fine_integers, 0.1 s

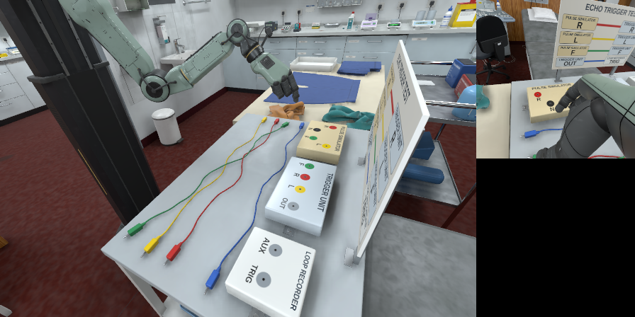R 654 294 145, 22 38 -90, 83 -55 -3, 49, tips 20 9 149, 20 102 150, 8 53 90, -13 49 80. Base. Camera 883 -455 433, -42 69 -59, 88 47 -8
65418,29358,14531,-25142,-13368,-5614,4934,1978,907,14882,1982,10250,15017,777,5252,8953,-1320,4852,8002,0,0,0

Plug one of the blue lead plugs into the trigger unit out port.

65897,29395,11268,-23490,-13780,-7285,3537,1978,1907,14882,1982,9150,15017,782,5284,9013,-1317,4851,8081,-4,0,0
